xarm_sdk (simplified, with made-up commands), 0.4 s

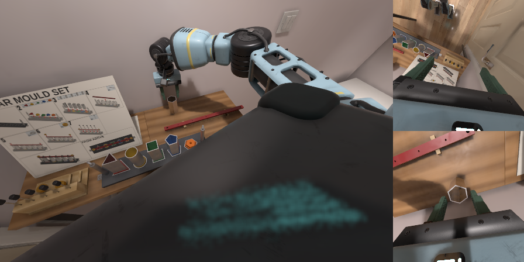R 611 -242 105, 0 0 -100, 34 94 0, 56. L 297 314 458, 0 0 -100, 0 100 0, 110. Base. Head -36 55. Camera 113 -42 547, 47 -33 -82, -58 -81 0
right.set_servo_cartesian([610.9, -241.8, 104.9, 179.8, -0.1, 160.2])
right.set_gripper_position(434)
left.set_servo_cartesian([297.3, 314.1, 458.2, 179.9, 0.0, -179.9])
left.set_gripper_position(850)
base.move(0.0, 0.0, 0.0)
head.move(-35.6, 55.1)

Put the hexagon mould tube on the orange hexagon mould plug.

right.set_servo_cartesian([609.6, -242.3, 75.6, 179.8, -0.1, 159.5])
left.set_servo_cartesian([297.2, 313.9, 458.1, 179.9, 0.0, -179.9])
base.move(0.1, 0.0, 0.0)
head.move(-35.5, 55.1)
